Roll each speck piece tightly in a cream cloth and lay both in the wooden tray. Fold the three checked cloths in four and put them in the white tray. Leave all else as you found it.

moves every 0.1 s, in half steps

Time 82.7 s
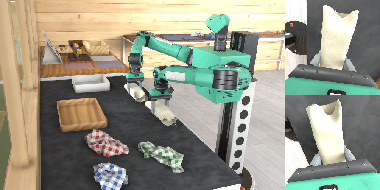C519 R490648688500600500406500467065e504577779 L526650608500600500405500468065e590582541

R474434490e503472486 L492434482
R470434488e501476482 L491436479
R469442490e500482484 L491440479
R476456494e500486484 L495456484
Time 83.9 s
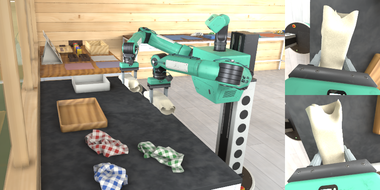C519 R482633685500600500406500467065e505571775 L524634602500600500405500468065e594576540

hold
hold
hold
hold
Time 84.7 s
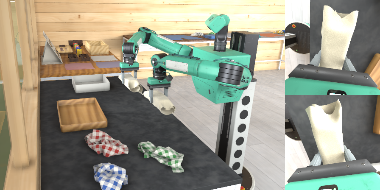C519 R482633685500600500406500467065e505571775 L524634602500600500405500468065e594576540

B501501500
B503502500
B504503500
B505504499
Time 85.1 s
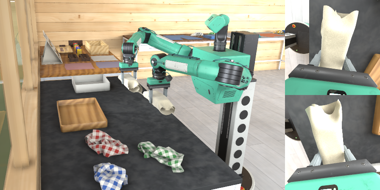C519 R481633684500600500406500467065e505571774 L523634601500600500405500468065e593576539

B506505499
B507506500
B507507500
B507507500
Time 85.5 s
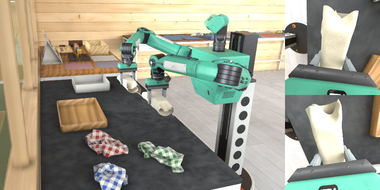C519 R479633681500600500406500467065e503571771 L521634598500600500405500468065e591576536

B508507499
B509507499
B508507499
B508506500
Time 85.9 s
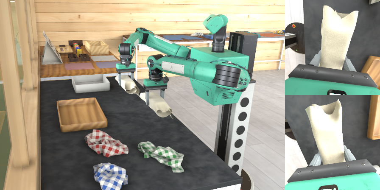C519 R477633677500600500405500467065e501571768 L518634594500600500405500468065e588576533

B507506500
B507506500
B506506500
B506505500
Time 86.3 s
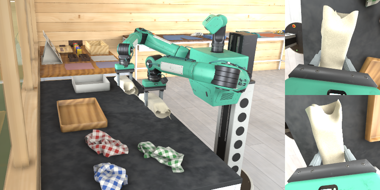C519 R475633674500600500405500467065e499571764 L517634591500600500405500468065e587576529

B504504500
B503502500
hold
B501501500
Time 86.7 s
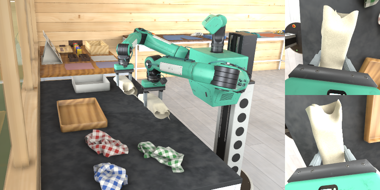C519 R475633673500600500405500467065e498571763 L516634590500600500405500468065e586576528

hold
B502502499
B503502499
B505504500
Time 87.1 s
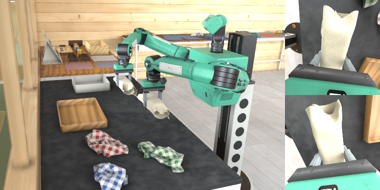C519 R474633672500600500405500467065e498571762 L515634589500600500405500469065e585576527

B505504500
B506505500
B507506500
B508507500
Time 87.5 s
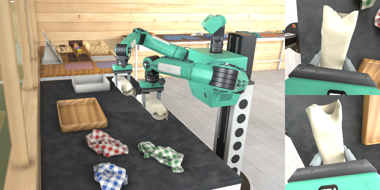C519 R472633669500600500405500467065e496571759 L514634586500600500405500469065e583576524

B508507499
B508507499
B508507500
B508507500
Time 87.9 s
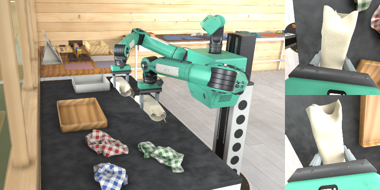C519 R470633665500600500405500468065e494571756 L511634582500600500405500469065e581576520

B508506500
B507506499
B506505499
B505505500
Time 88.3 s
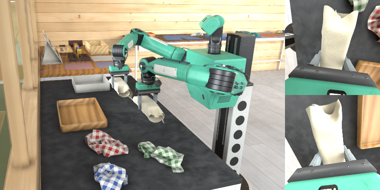C519 R468633663500600500405500468065e492571753 L509634579500600500405500469065e579576517

B504504500
B503503500
hold
B501501500
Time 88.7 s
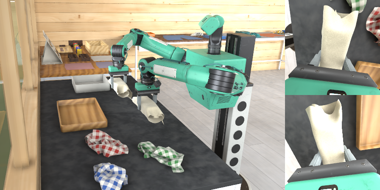C519 R467633661500600500405500468065e492571751 L508634578500600500405500469065e578576515

B501501500
B502501500
B503502500
B505504500
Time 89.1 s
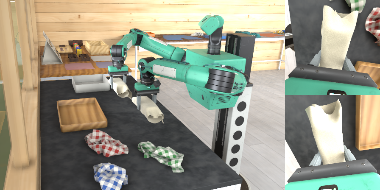C519 R467633660500600500405500468065e491571750 L508634577500600500405500469065e577576515

B506505499
B507506499
B507506500
B507507500
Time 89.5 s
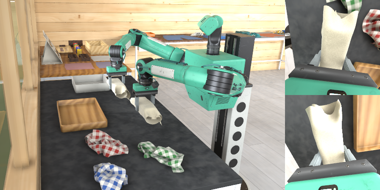C519 R465633657500600500405500468065e489571747 L506634574500600500405500469065e575576512

B508507500
B508507499
B508506499
B508506500
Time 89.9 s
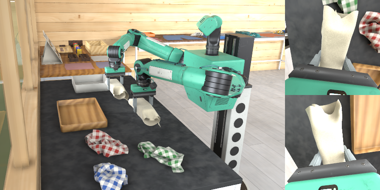C519 R463633654500600500405500468065e487571744 L503634570500600500405500469065e573576508

B508506500
B507506500
B505505499
B504504500
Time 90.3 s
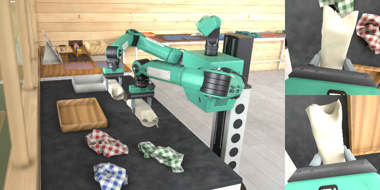C519 R461633651500600500405500468065e485571741 L502634567500600501405500469065e571576505

B503503500
B503502500
hold
B501501500
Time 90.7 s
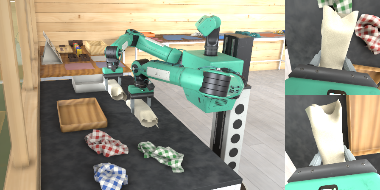C519 R460633650500600500405500468065e485571740 L501634566500600500405500469065e570576504

B501502500
B503503500
B504504500
B506504500
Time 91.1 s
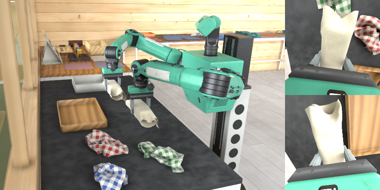C519 R460633649500600500405500468065e484571738 L501634565500600500405500469065e569576502

B507505499
B507506499
B507507499
B508507500
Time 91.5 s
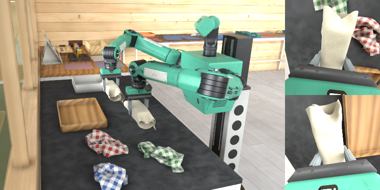C519 R457633645500600500405500468065e482571735 L498634562500600500405500469065e567576499

B509507500
B508507500
B507506500
B506506500
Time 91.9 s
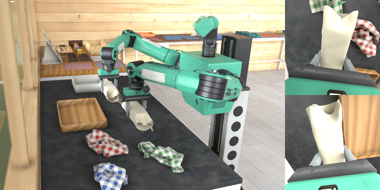C519 R455633641500600500405500468065e480571732 L496634558500600500405500469065e565576496

B506505499
B505504499
B504503500
hold
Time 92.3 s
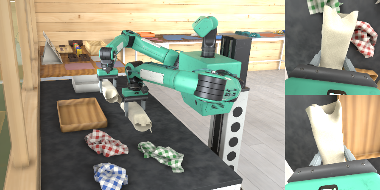C519 R454633640500600500405500468065e479571729 L494634556500600500405500469065e563576493

hold
hold
hold
hold
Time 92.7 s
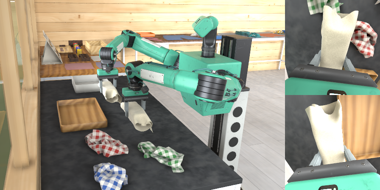C519 R454633640500600500405500468065e479571729 L495634556500600500405500469065e563576493

hold
hold
hold
hold
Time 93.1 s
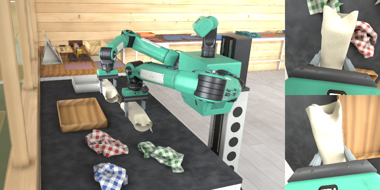C519 R454633640500600500405500468065e479571729 L494634556500600500405500469065e563576493

hold
R502494501500504500500
R499494497500510500500
R497496494500520500500
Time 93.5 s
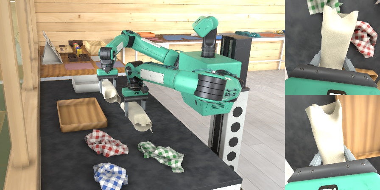C519 R454633639500600500404500473065e479570729 L494634556500600500405500469065e563576493

R493496492500528500500
R491496491499534502500
R491496491499538502500
R491494491500538500500
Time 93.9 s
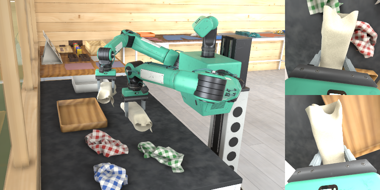C519 R451633637500600500400500498065e478570727 L494634556500600500405500469065e563576493

R491494491500538500500
R492496489502538501500e498488478
R492496489502540501500
R491494488499540502500
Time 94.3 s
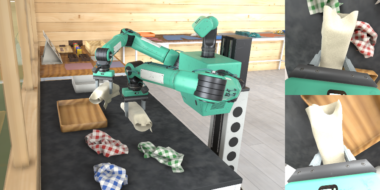C519 R449633635500600501403500526065e478568723 L494634556500600500405500469065e563576493

R491494491499538502500
R490496492500538500500
R490496492500538500500
R491496491500538500500
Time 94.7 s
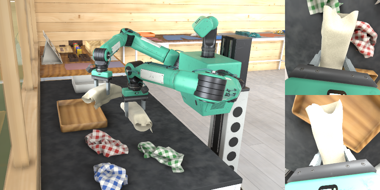C519 R447633633500600500414500551065e477567720 L494634556500600500405500469065e563576493

R493494492499538502500
R493494492499538502500e499490481
R493496492500538500500e500488479
R491496491500538500500
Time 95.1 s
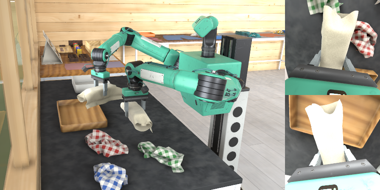C519 R445633630500600500432500573065e477565717 L495634556500600500405500469065e563576493

R490496492502540501500
R492494493502540501500
R494494494499538502500
R492496493499538502500
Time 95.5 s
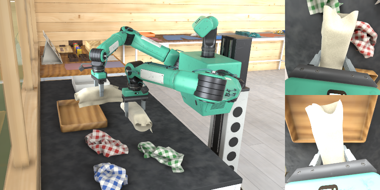C519 R443633629500600500455500589065e477564715 L494634556500600500405500469065e563576493

R492496493500538500500
R492496493500538500500
R492496493500538500500
R494496494500538500500
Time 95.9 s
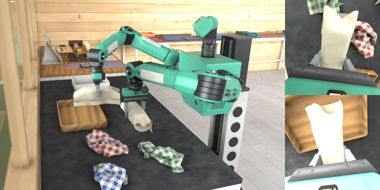C519 R441633627501600500481500598065e477563712 L494634556500600500405500469065e563576493

R494498494499540502500
R492498493499540502500
R494498494500538500500e501492478
R494498494500538500500
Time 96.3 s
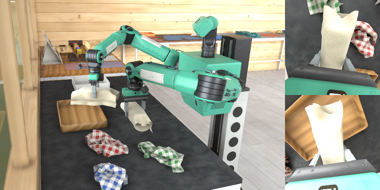C519 R439634625501600500510500600065e478562709 L494634556500600500405500469065e563576493

R494500494502538501500
R493500496502538501500
R494502494500538500500
R494500494499540502500
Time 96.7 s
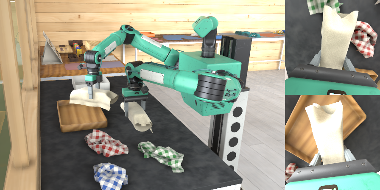C519 R437635624500600500537500593065e478560706 L494634556500600500405500469065e563576493

R493500496499540502500
R493500496500538500500
R493504496500538500500
R494504494500538500500
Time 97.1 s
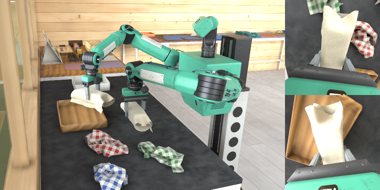C519 R435636623500600500561500579065e478560704 L494634556500600500405500469065e563576493

R496502495500538500500
R495502497500538500500
R495504497500538500500
R493504496500540500500
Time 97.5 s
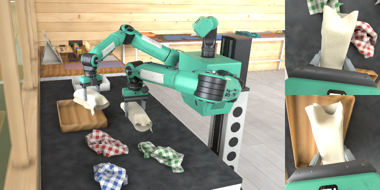C519 R433638622501600500581499559065e478560701 L494634556500600500405500469065e563576493

R494504494499538502500e491516491
R495502497501536503500e490518492
R497502501500532500500
R498500499500524500500
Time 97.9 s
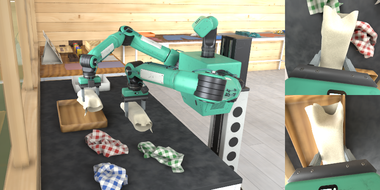C519 R432639621500600500593500537065e477562700 L494634556500600500405500469065e563576493

R500500500500514500500
R500496500500506500500
hold
hold
hold
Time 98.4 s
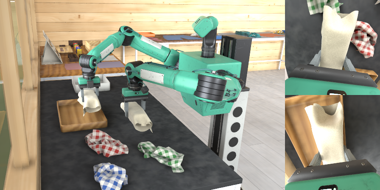C519 R431640620500600500594500533065e477562699 L494634556500600500405500469065e563576493

hold
hold
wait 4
R503502502
R503510502
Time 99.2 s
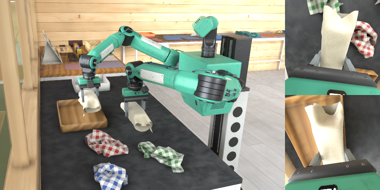C519 R432640620500600500594500533065e477562699 L495634556500600500405500469065e563576493

R502522501
R497528501
R494530499
R489528496
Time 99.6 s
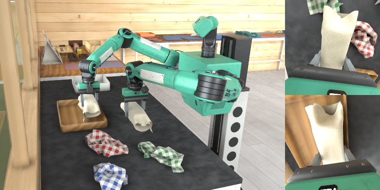C519 R430647620500600500594500533065e475565698 L494634556500600500405500469065e563576493

R482522495
R478518495
R474514493
R473512492
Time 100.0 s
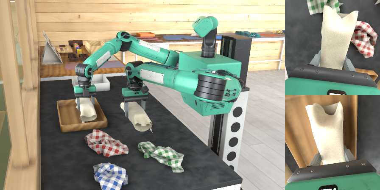C519 R425652618501600500594499533065e473569695 L494634556500600500405500469065e563576493

R471510491
R471508491
R471508491
R471506491
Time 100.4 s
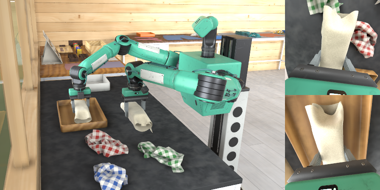C519 R418654616501600500594499533065e472574690 L494634556500600500405500469065e563576493

R471504491
R471500491
R471500491
R473500492
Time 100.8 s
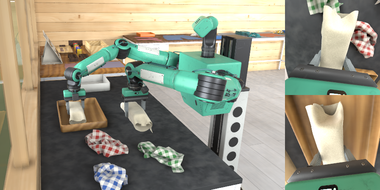C519 R412656614501600500594499533065e471579684 L494634556500600500405500469065e563576493

R474500493
R478500495
R482500495
R488500498
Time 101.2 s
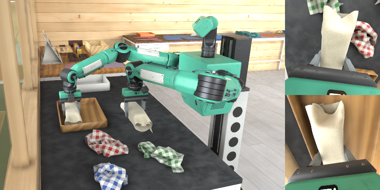C519 R407657612501600500594499533065e471583679 L494634556500600500405500469065e563576493

R494498499
R497496501
hold
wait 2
R501496503
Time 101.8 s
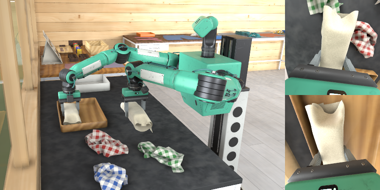C519 R406657612500600500594500533065e471585677 L494634556500600500405500469065e563576493

R501498503
R502500501
R502502501
hold
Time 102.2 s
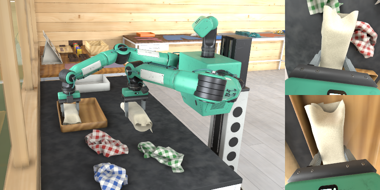C519 R406658611500600500594500533065e471585677 L494634556500600500405500469065e563576493

hold
hold
R503498502500500500510
R505500503
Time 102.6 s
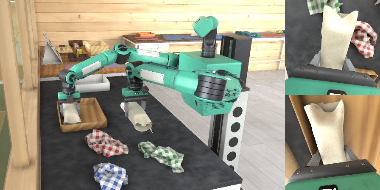C519 R406658611500600500594500533075e471585677 L495634556500600500405500469065e563576493

hold
R503494504
R503484504
R503470504
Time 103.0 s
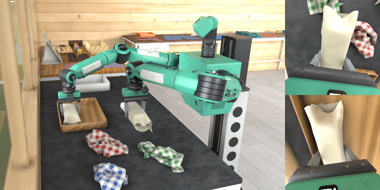C519 R406656612500600500594500533075e471585677 L494634556500600500405500469065e563576493

R503458504
R502448501
R503440504
R505434512500496500500
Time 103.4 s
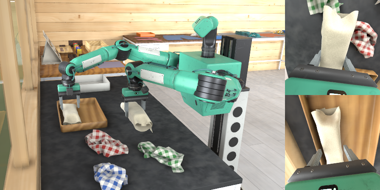C519 R406646612500600500594500533075e472580677 L495634556500600500405500469065e563576493

R507430524500492500497
R508428548500480500500
R508426571500470500500e506454558
R510434585500464500500
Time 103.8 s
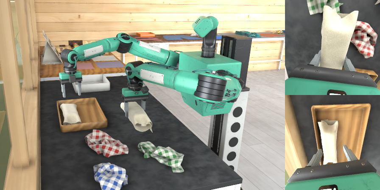C519 R407631623500600500588500548072e473571687 L494634556500600501405500469065e563576493

R513448587500462500496
R513466587501462498500
R513476587501462498497
R512484585500462500500
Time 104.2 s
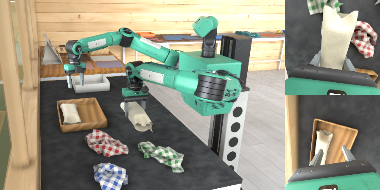C519 R410625640500600500571500570065e476565705 L494634556500600501405500469065e563576493

R513486583500462500497
R513488583500462500500
R513488583501462498496
R513488583501462498500
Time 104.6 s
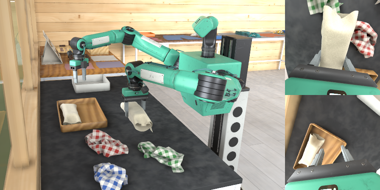C519 R412623658500600500549500587058e479564721 L495634556500600500405500469065e563576493

R514490581501462498496e519502561
R514490581500464500500
R514490581500464500496
R514492581500462500500
